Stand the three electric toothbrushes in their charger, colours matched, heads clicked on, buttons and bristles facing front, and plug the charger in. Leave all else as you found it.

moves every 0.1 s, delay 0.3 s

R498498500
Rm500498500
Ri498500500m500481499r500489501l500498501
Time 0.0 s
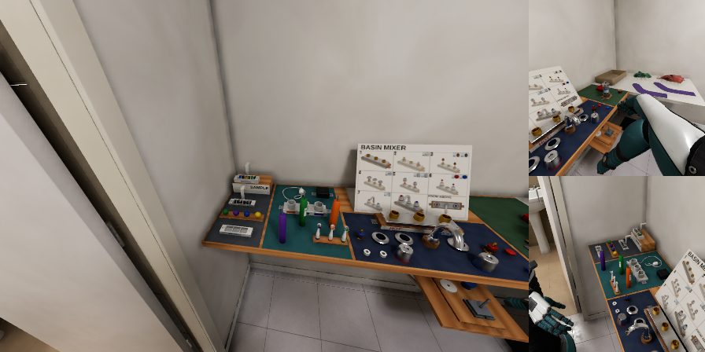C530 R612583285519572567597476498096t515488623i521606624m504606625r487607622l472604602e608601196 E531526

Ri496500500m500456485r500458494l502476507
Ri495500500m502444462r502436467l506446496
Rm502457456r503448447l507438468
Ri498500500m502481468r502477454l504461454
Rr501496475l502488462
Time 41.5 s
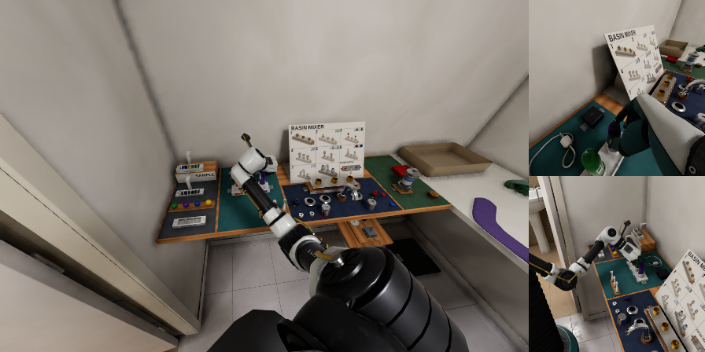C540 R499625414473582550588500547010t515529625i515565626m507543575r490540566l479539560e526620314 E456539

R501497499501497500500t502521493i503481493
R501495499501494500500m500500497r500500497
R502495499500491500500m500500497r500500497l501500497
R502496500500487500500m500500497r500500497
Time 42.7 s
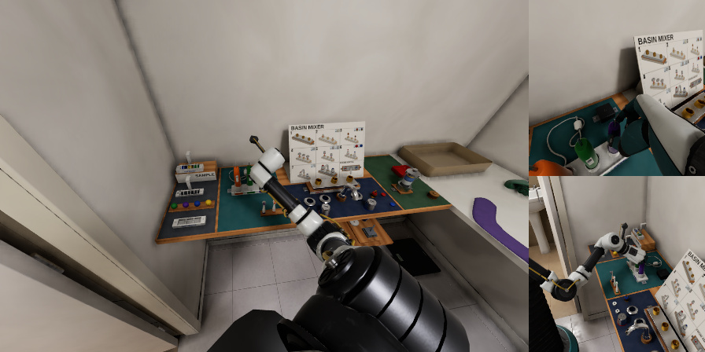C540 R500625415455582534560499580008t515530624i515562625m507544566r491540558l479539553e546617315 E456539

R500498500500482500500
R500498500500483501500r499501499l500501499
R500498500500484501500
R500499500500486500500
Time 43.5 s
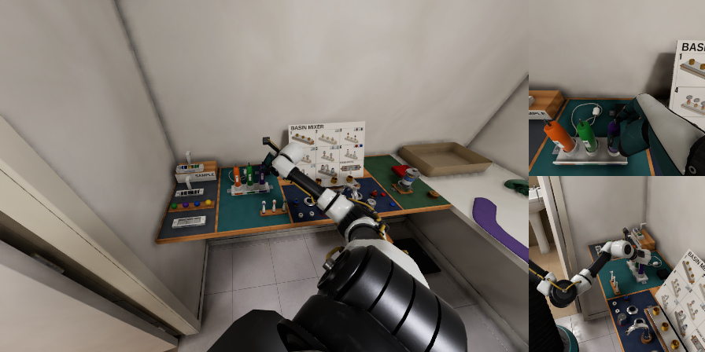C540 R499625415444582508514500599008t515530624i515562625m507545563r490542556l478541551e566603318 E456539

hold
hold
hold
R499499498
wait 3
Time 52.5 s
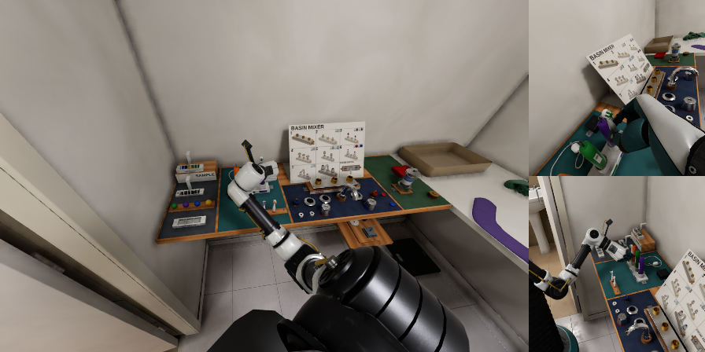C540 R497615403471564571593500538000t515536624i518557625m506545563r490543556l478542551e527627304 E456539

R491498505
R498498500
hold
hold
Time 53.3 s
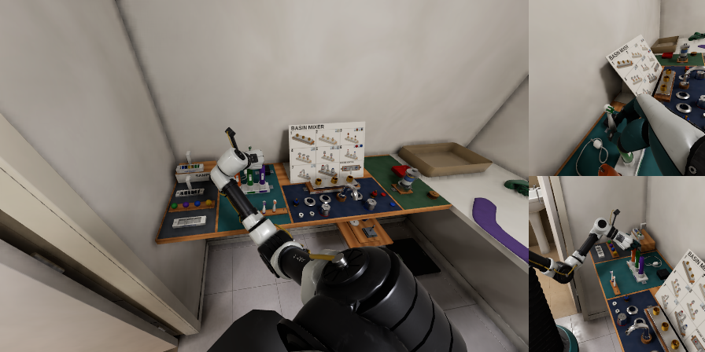C540 R485611413471564571593500538000t519536624i518558626m506545563r490543556l478542551e511621310 E456539

R501498497
hold
hold
hold
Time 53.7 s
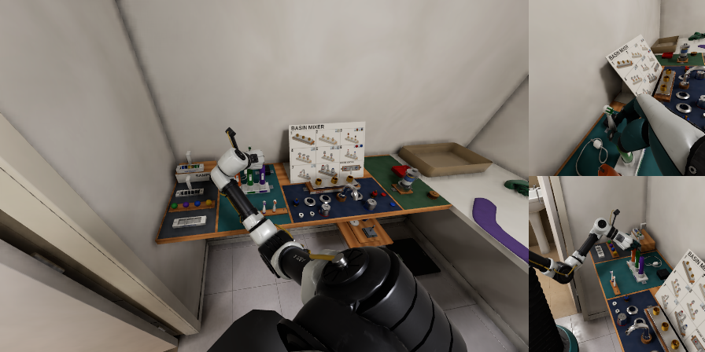C540 R485611412471564571593500538000t518536624i518558626m506545563r490543556l478542551e512621309 E456539

R500498499500500499500
R500499498499498498500
R500499498499496496500
R500499498499495495500
R500500498499496495500
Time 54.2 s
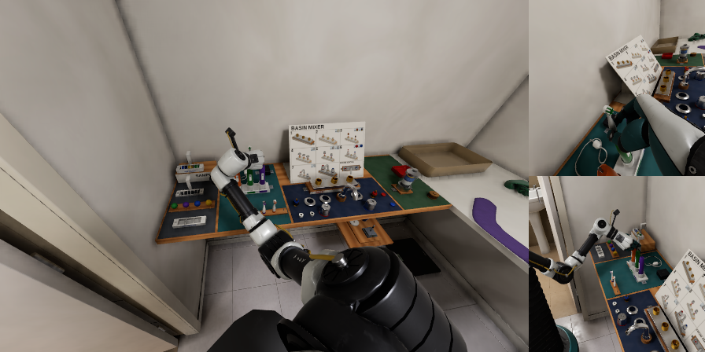C540 R485612412471565571592500538000t518536624i518558626m506545563r490543556l478542551e512621309 E456539

R500501498499497497500
R500502499
R500502499500500499500
R500503498
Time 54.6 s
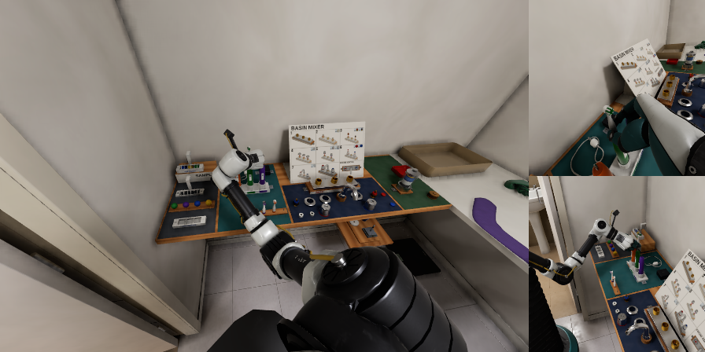C540 R485613412471568567590494544000t518536624i518558626m506545563r490543556l478542551e513622309 E456539

R500503498
R500503499
R500502499
hold
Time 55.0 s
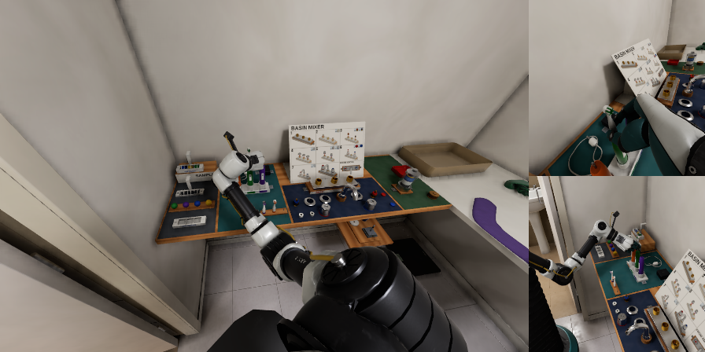C540 R485615412472569567589494544000t518536624i518558626m506545563r490543556l478542551e513622308 E456539

hold
R499499498501498499500
R499501498502497497500
R500503498502495495500
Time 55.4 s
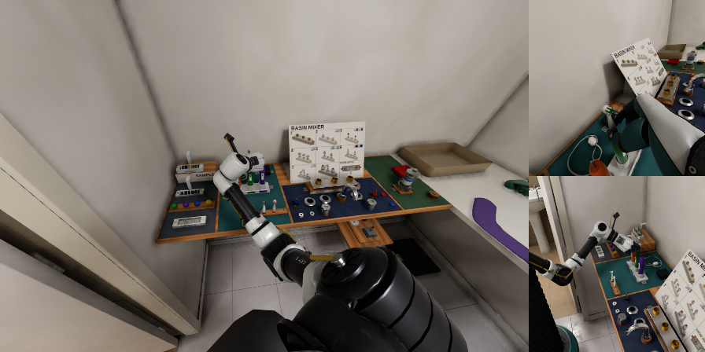C540 R485616412472569567589493544000t518536624i518558626m506545563r490543556l478542551e513623308 E456539

R500505499503493494500
R500507499503492493500t500522491i502476489
R500508499503492492500
R500508499502493494500
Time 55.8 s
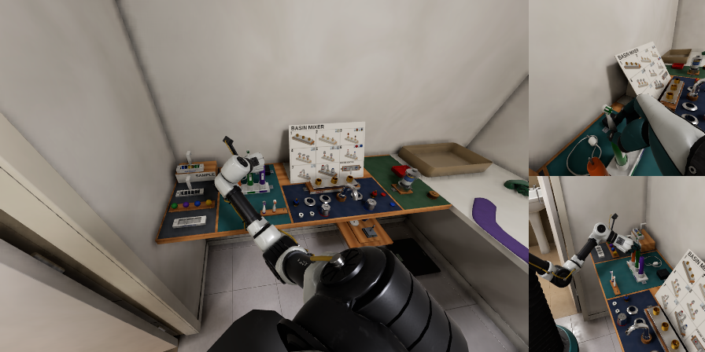C540 R485616412471568567586488549000t519536624i518558626m506545563r490543556l478542551e515624307 E456539

R499505499501495496500
R499505499500498498500
hold
hold
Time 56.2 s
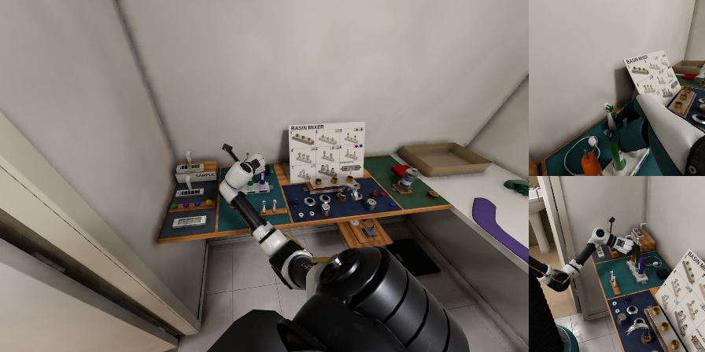C540 R485618412470568567579477557000t519536624i518558626m506545563r490543556l478542551e519626305 E456539

R499501499499502502500
R499498498498504504500t498521491
R499498499496506507500
R500498499496508508500
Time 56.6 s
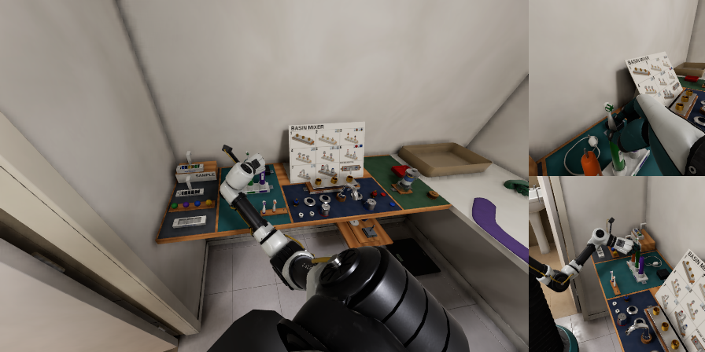C540 R485618412470567568578476558000t519537624i518558626m506545563r490543556l478542551e520626305 E456539

R500498499496508507500
R500498499497506505500t500517494i502481492
Rt500506498i500494498
Rt501499500i500501500
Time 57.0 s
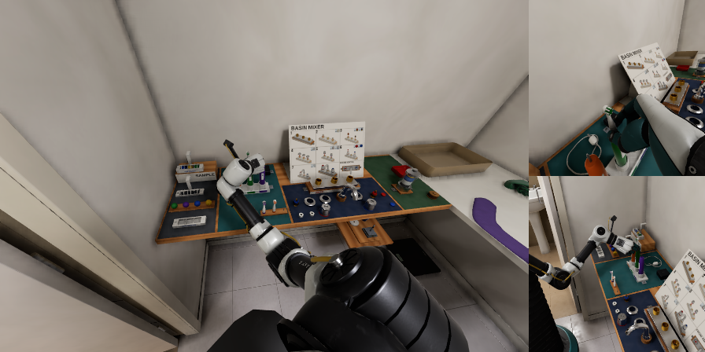C540 R485618412470567567585488551000t517536624i518558626m506545563r490543556l478542551e517625306 E456539

Rt501497500i499503500
Rt501495500i500504500
hold
Rt500498500i500503500m500500501r500500501
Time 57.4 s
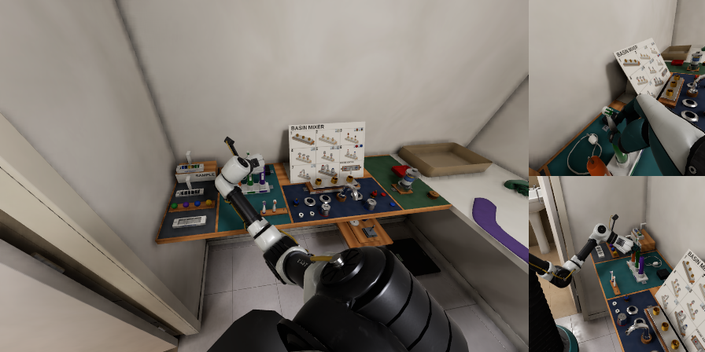C540 R485618412470568567588491548002t517535624i517559626m506545563r490543556l478542551e515624307 E456539

Rt499499500i499502500m500499505r500499502l500499501
R500497498t498498500i498503499m500499506r500498506l501498505
R502493493m500500506r500499504l500499504
R505488487t499496500i499503500m500500502r500499506l501499506
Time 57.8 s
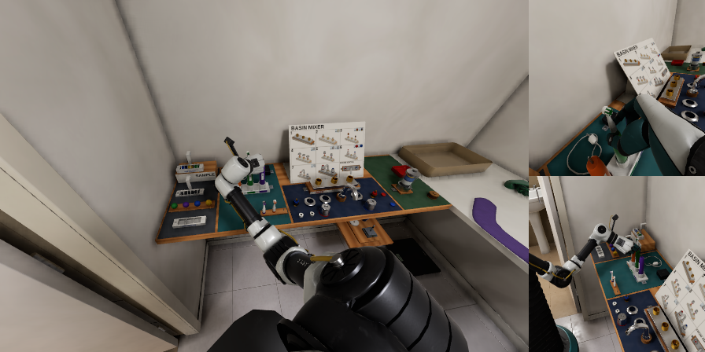C540 R485618412470568567588491548008t517531624i517563626m506545563r490543556l478542551e515624307 E456539

R510484479500501500500m500500502r500499505
R515484471500502501500m500500502r500499505l501499504
R521498465500504502500r500500502l500500502
R525514463500506502500m500500502r500500501
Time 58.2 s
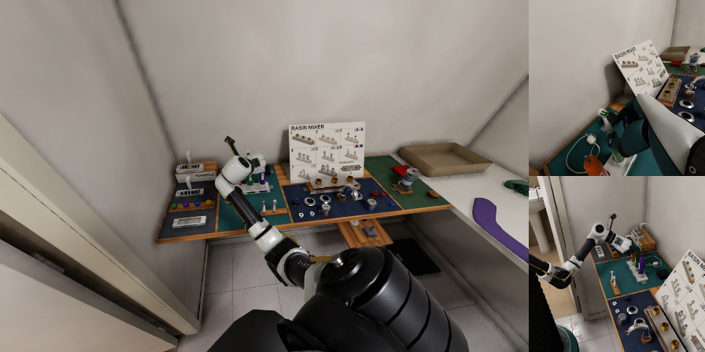C540 R486615408470568567588491548012t515528624i515566625m506544569r490541562l478540556e516625306 E456539

R526522463501507502500m500500502
R527524462501507502500m500500502
R526525463500507503500m500500502
R526525464500507503500m500500502
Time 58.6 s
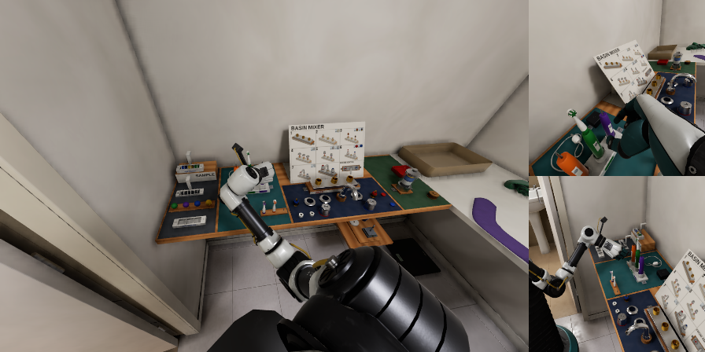C540 R496617394473567569591493541014t515527624i515567626m507544571r490540566l478539559e524630298 E456539

R526526465501507502500
R525527466501506502500
R518529470500505502500
R510531475500505502500
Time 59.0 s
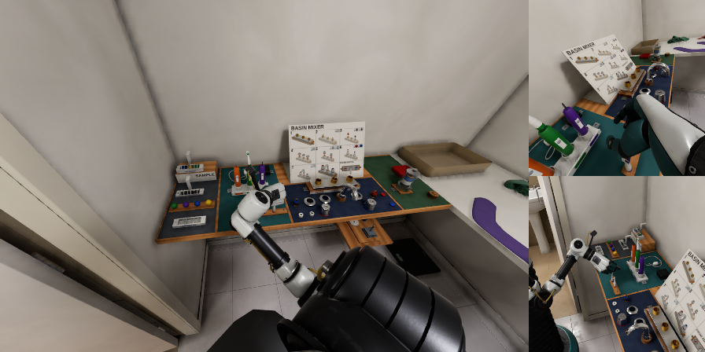C540 R508628378478565572595497532014t515526624i515567626m507543574r490540566l478539559e538635283 E456539

R502526483
R499518490500502501500
R498509495
hold
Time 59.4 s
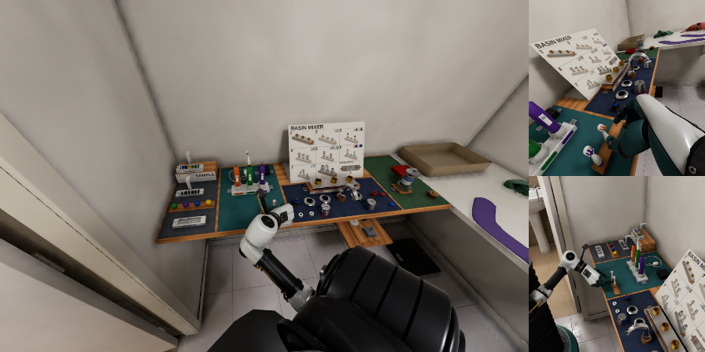C540 R515642366482564574597500524014t515526624i515567626m507543574r490540566l478539559e546636268 E456539

hold
hold
hold
hold
R499499501
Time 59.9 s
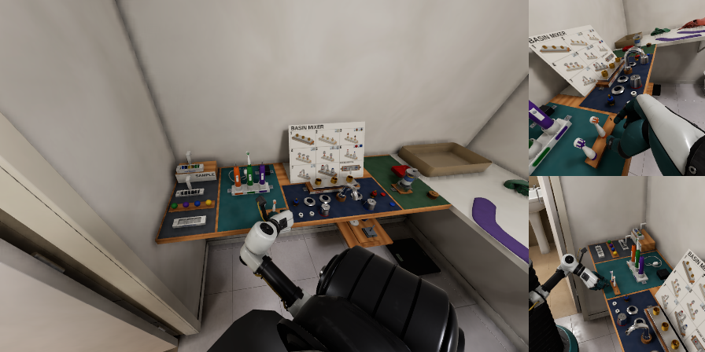C540 R515645365482564575597501523014t515526624i515567626m507543574r490540566l478539559e546637263 E456539

hold
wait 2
R497503505
R496509512500500499500i500499500
R495513517t500505499i500493498m500500499
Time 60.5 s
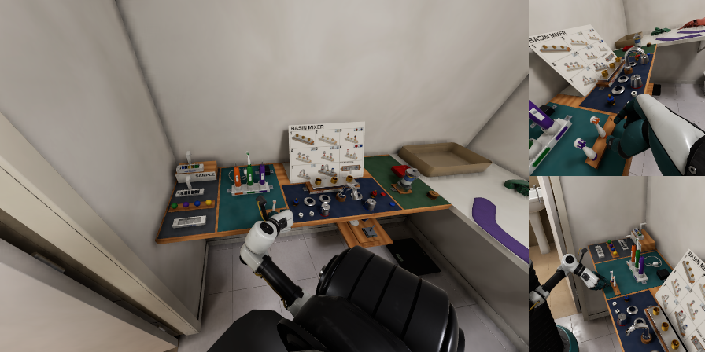C540 R515645365482564575597501523014t515526624i515567626m507543574r490540566l478539559e546637263 E456539

R494515518t500502501i500498500m499500500
R495512515t500507499i501492498m500500499r500500499
R497508510t500500501i500502501m500500501r500500501
R498503505
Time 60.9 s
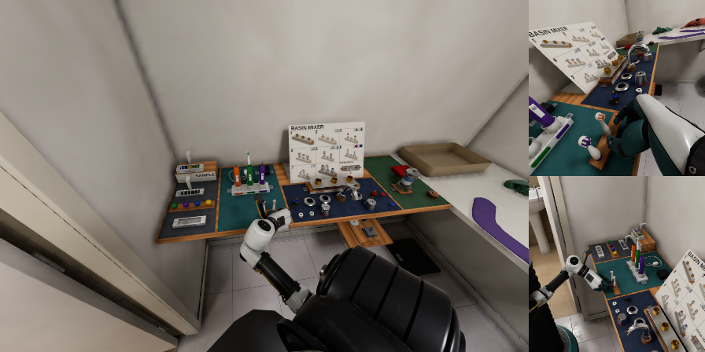C540 R513650371482564575597500523010t515528624i515564625m507543574r490540566l478539559e545637267 E456539

Ri499504501r500500501
hold
Rt500506500i500495500
hold
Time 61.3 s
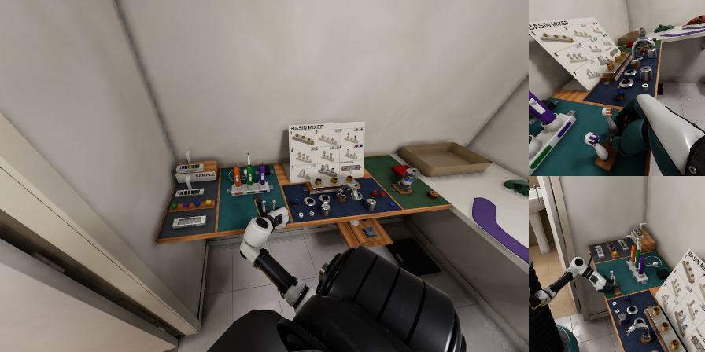C540 R512654375482564575597500523009t515529625i516565625m506543574r490540566l478539559e543637271 E456539

Rt499506500i500495500
Rt500506500i501494500
Rt500505498i501495498
Rt501512495i502487495m500500497r500500497l501500498
Rt502519492i503481492
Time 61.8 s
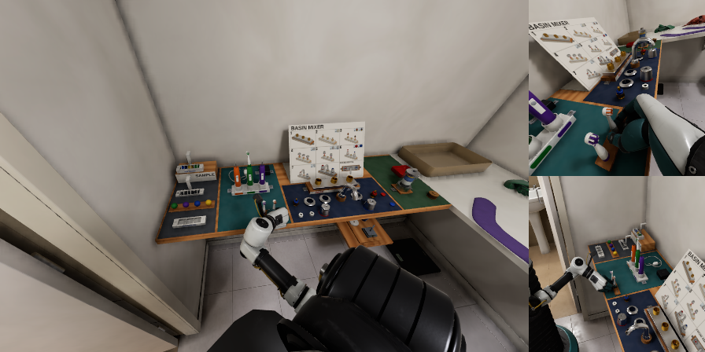C540 R512654375482564575597500523003t515534625i515561626m507543574r490540566l478539559e543637271 E456539

Rt503521491i504479491m500500497r500500497l501500497
Rm500500497r500500497
Rt503522491i503478490m500500497r500500497l500500498
Rm500500497r500500497l500500498
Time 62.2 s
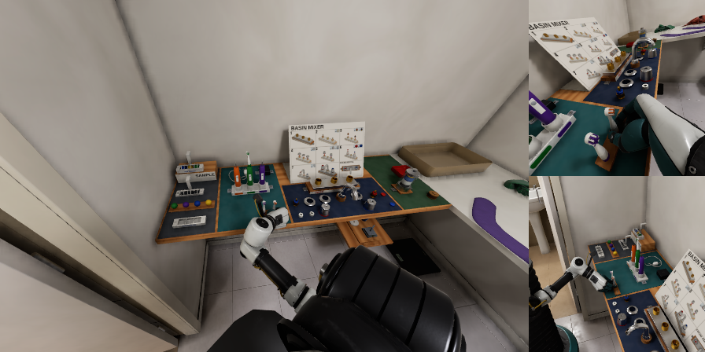C540 R512654375482564575597500523000t515536624i516559625m507544572r490540564l479539558e543637271 E456539

Rt505522491m500500497r500500497l500501498
Rt505522491i503480491m500500497l501501498
Rm500500497r500501497l500501498
hold
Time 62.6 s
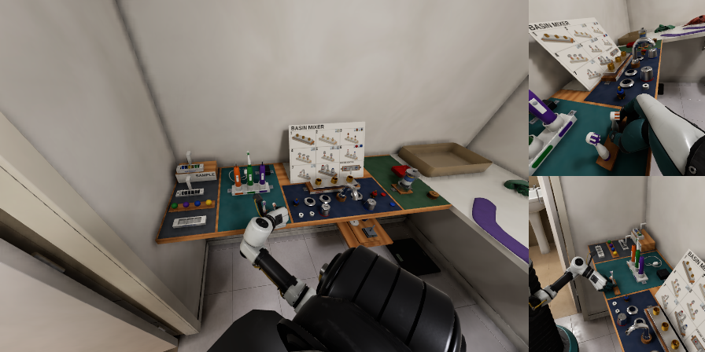C540 R512653375482564575597500523000t514537623i517557625m507544569r490540561l479540555e543637271 E456539

R499497499t503521492i499482492m500500497l500501498
R500491500t504522491i497481491m500501498r499501499
R500483502t505522491i497481491m500501498
R502473503t507522491m500501499r500501499
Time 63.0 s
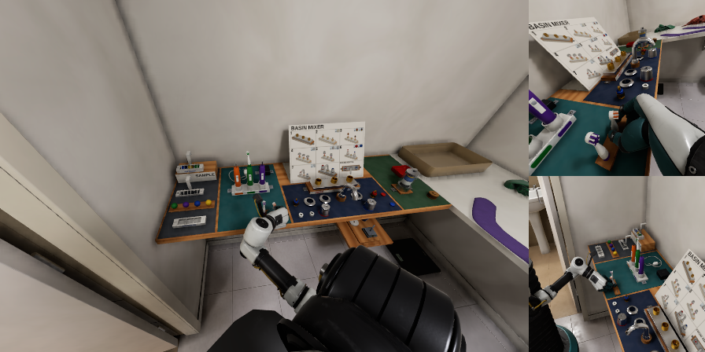C540 R512654375482564575597500523000t515537623i522556625m507544565r490540558l479541553e543637271 E456539

R503467505t503513495i496492497r500501499l500500499
R500464512t505514494i500488494r500501499
R496464519t504498503i498505503m500499511r500499509l500498508
R495477514i498504503r500498510
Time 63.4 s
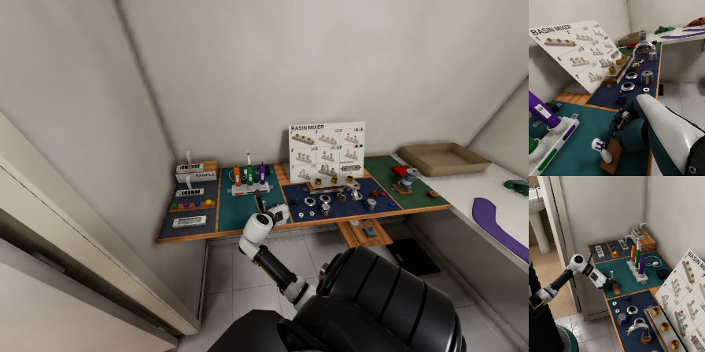C540 R513648375482564575597500523000t512544621i520549622m507545563r490541557l479542551e544637273 E456539

R497492504t504499503i497504503
R499498499t504503499i500497499
Rt503511495i502488494m500500498r500501498l501500498
R500499498500498500500t503515493i503484492m500500497r500500497
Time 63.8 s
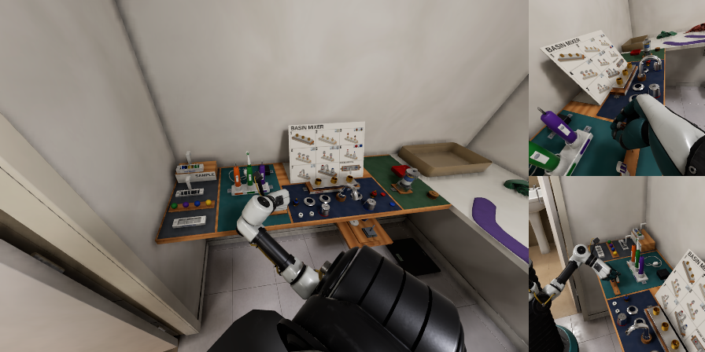C540 R512635381482564574597500523000t512542624i517553625m507543571r490540563l478539557e542635283 E456539

R499499498500496500500t502515493m500500497
R499499498499492500500t501516494i502486494m500500497r500500497l501500498
R499500497499488499500t501511496i501490496m500500497r500500497l501500498
R500500495499485499500t502508498i501492498m500500497l500500498
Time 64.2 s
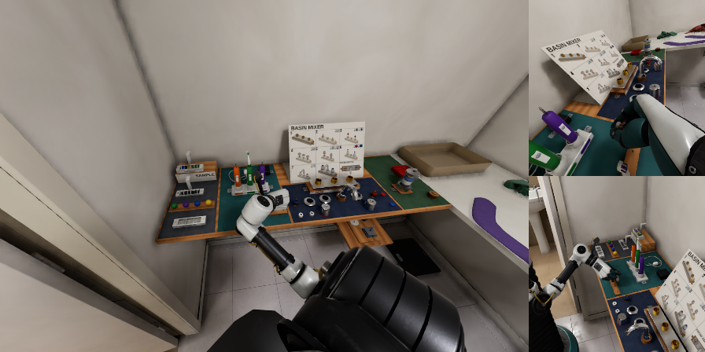C540 R512635381481564574597500524000t515543623i517552624m507544572r490540564l479539557e543635283 E456539

R500500495499483500500i501492497m500500497r500500497l500500498
R499500495499483500500m500500497l500500498
R498500495499483499500i502490496m500500497r500501497l500501498
R498500496498483499500m500500497l500501498
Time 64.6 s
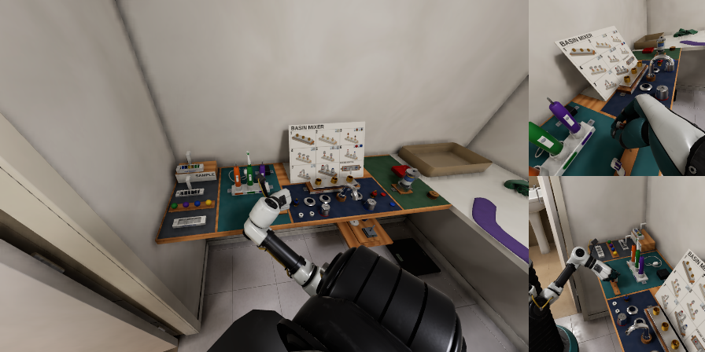C540 R511635380470566569592499540000t513543623i517553625m507544568r490540561l479540555e553633281 E456539

R498500497498485500500t501509497m500501498
R498500497499488500500i501491497m500501498r499501498l500501499
R498500497500491500500l500501499
hold
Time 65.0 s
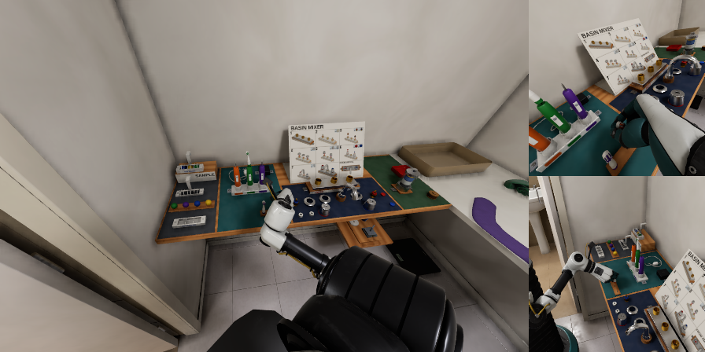C540 R510636378454567558578500562000t514543624i517553625m507544564r490541558l479540553e571623284 E456539

R499499499499499499500r500502499
Ri502490496
R498499500500500500500
hold
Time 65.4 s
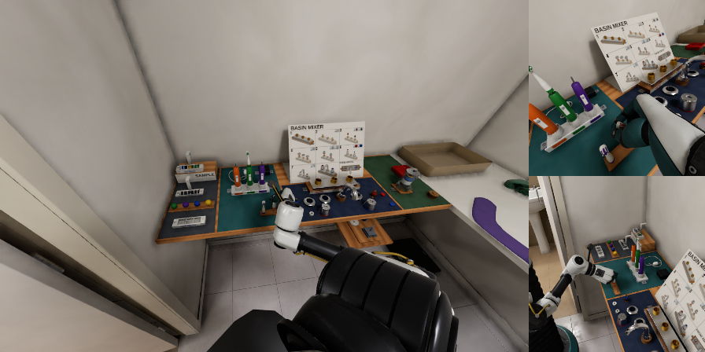C540 R510636377447568551570500572000t513543624i516553625m507545562r490541556l478542551e582613288 E456539

Rt502510497
R498500501i501491497
R498502502
R498504502t502510496
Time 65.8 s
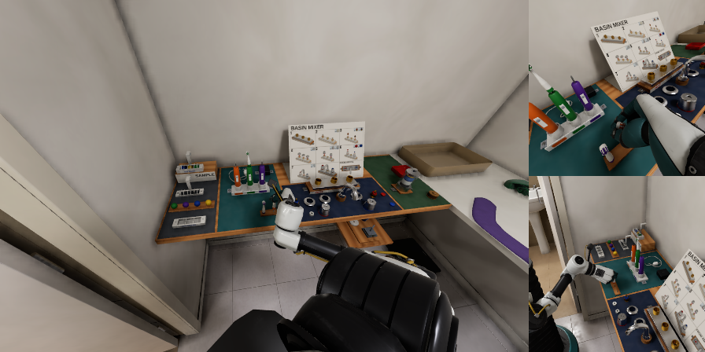C540 R510636377447568550569501572000t513543624i517552625m507545562r490543556l478542551e582613288 E456539

R498505501i502489496
R498504500
R499504500
hold
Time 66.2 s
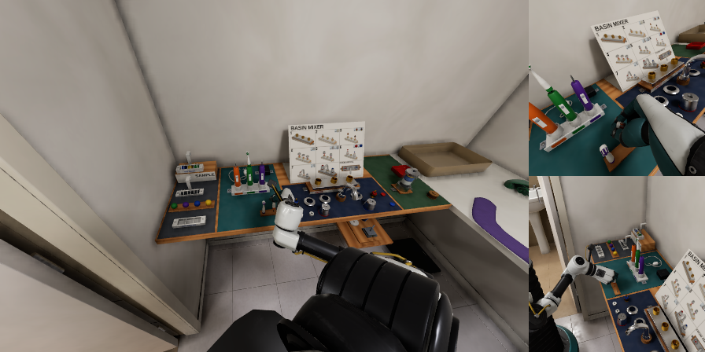C540 R510638377447568551569501572000t513543624i517553625m507545562r490543556l478542551e581614287 E456539

R499500499i501490496
R498499499
hold
hold
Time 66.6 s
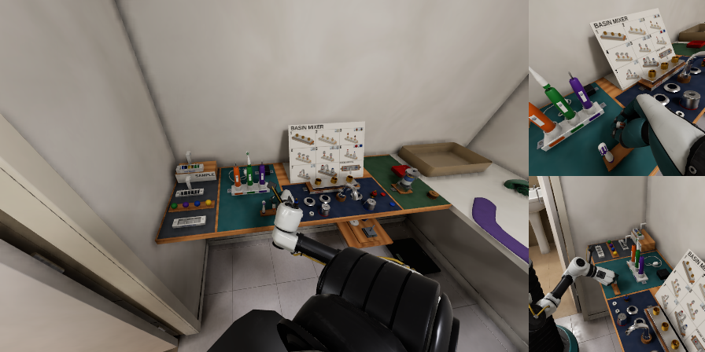C540 R510640378447568551569501572000t513543624i517553625m507545562r490543556l478542551e580616286 E456539

R499499499
R498499497
R498499496
R498499496
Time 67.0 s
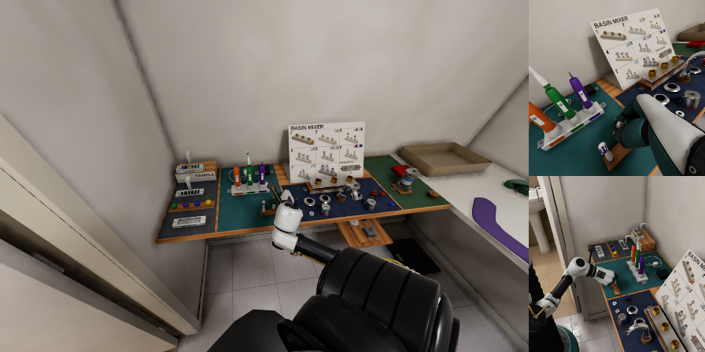C540 R509640378447568551569501572000t513543624i517552625m507545562r490543556l478542551e579617285 E456539

R498499497
hold
hold
R499501500
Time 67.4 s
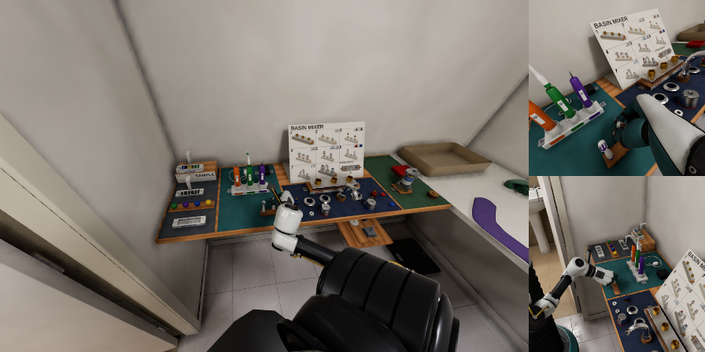C540 R509640376447568551570501572000t513543624i517552625m507545562r490543556l478542551e579617284 E456539

R499503500
R499504500
R500503500
R500504500
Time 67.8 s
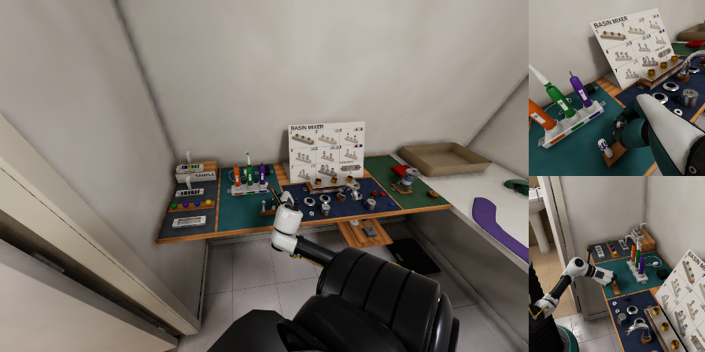C540 R509640376447568551569501572000t513543624i517552625m507545562r490543556l478542551e579617284 E456539

R500504501t503510497
R499502501t503511496i502489496
R499500500t503514495i502486494
Rt503516494i502484493
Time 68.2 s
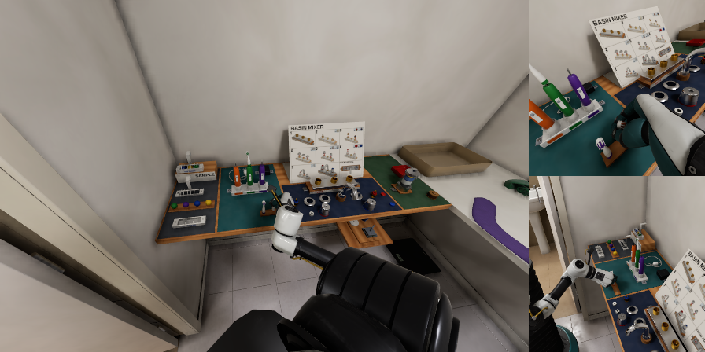C540 R510642376447568551569501572000t513543624i517552625m507545562r490543556l478542551e579618283 E456539

Rt503519493i503482492
Rt504522491i504479490
R499501499t505519492i504481491
R500504499t504515494i502484493
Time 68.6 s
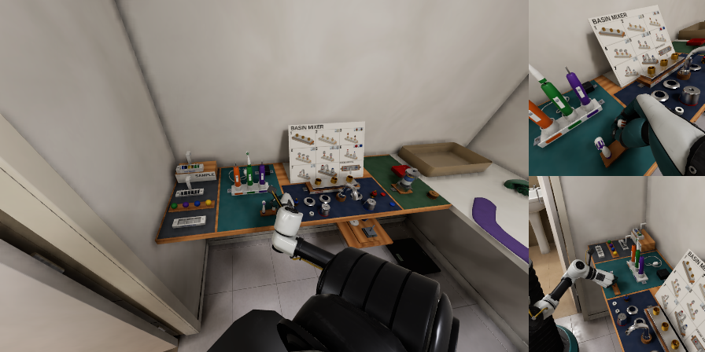C540 R510643377447568551569501572000t513543624i517552625m507545562r490543556l478542551e578618283 E456539

R500505499
R500504499
R500502499t504508496i502491496m500500502r500499502l500499501
Rt503494499i500504499m500499507r500499504l500499503
